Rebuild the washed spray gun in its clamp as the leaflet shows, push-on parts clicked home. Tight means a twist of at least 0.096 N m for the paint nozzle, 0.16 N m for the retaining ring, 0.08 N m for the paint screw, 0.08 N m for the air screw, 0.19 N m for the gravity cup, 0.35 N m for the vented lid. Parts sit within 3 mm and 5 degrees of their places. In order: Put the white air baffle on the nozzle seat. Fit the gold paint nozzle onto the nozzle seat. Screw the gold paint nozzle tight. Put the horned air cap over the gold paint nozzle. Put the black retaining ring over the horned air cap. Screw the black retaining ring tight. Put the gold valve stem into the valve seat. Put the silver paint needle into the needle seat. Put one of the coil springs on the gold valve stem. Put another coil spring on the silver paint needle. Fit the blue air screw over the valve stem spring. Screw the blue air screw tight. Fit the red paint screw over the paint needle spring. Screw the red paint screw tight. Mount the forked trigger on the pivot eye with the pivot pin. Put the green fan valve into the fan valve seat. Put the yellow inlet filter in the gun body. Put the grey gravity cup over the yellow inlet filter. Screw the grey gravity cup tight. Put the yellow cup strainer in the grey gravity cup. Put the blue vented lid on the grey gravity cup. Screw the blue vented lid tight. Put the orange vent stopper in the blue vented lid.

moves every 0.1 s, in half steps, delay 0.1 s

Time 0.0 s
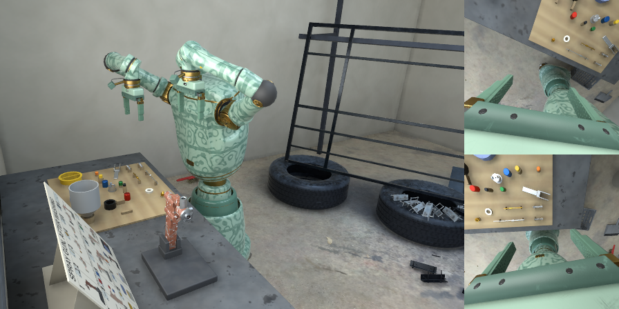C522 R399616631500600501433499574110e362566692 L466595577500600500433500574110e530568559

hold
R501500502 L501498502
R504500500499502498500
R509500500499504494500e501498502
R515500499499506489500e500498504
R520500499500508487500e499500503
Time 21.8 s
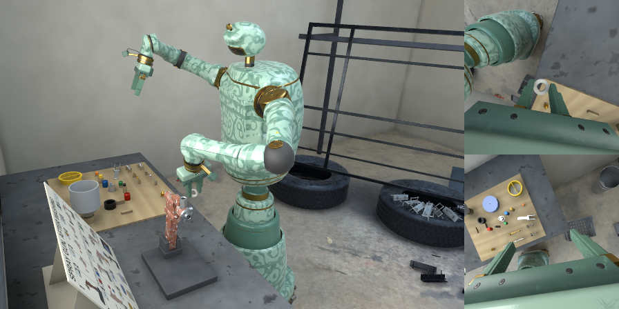C522 R401592644468594488465500594110e445563714 L475654534497594533419516444029e537595475

B491549476
B491546477
B492543478
B493540480
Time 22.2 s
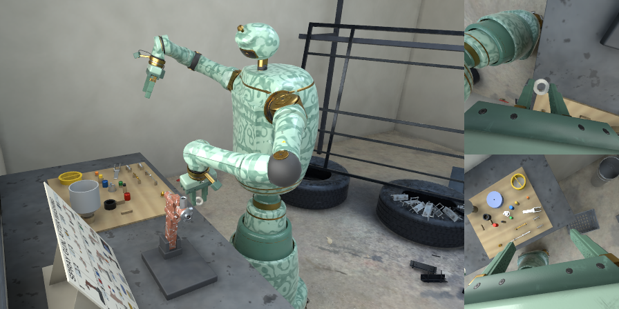C522 R414592636467594491472500596110e463563703 L480654521499594533415517450029e537595457

B493536483
B494531485
B495526487
B496520490
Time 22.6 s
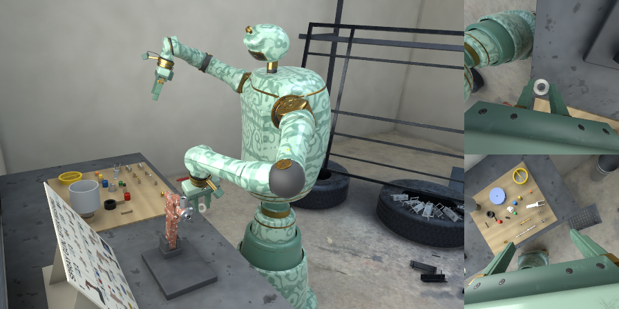C522 R423592629467594493477499597110e474563694 L483654510501594533413517454029e537595445

B497514493
B498509496
hold
hold
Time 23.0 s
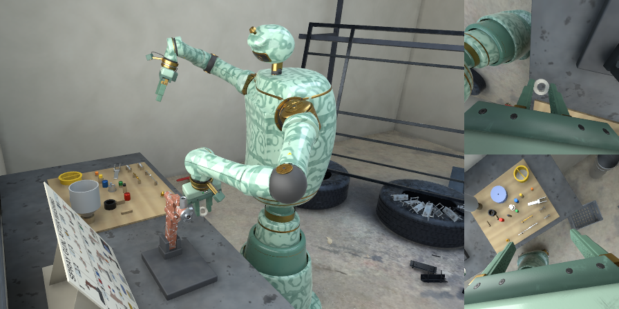C522 R426592626467594493479499598110e478563691 L484654507501594533412517456029e537595442

hold
L526486477511492503500
L552472452523484506500
L558464435529482507500
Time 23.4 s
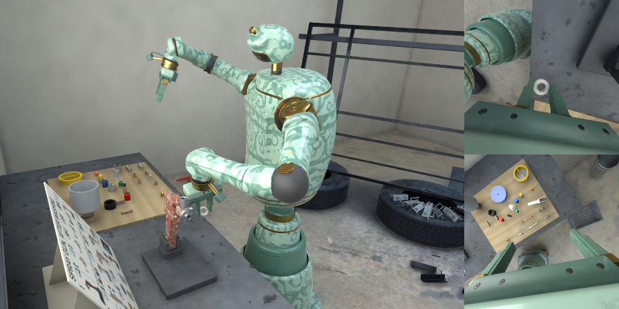C522 R426593626467594493479500598110e478563691 L487652504499593538413518453029e549590439

L552464427531482506500
L544466420530482505500
L536466415530482505500
L530466412531484504500
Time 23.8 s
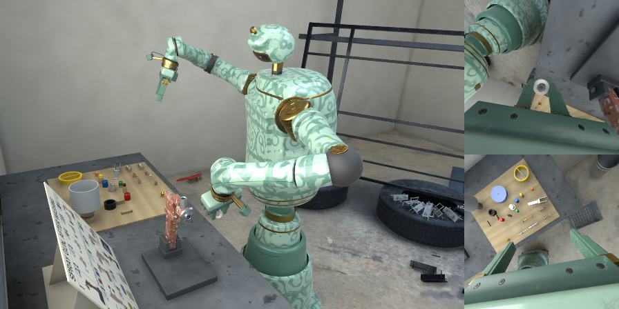C522 R426593626467594493479500598110e478563691 L498645488488582556419525447029e572576439

L525466410531484504500
L518468411530484502500
L511468410530486502500
L501466409532486501500
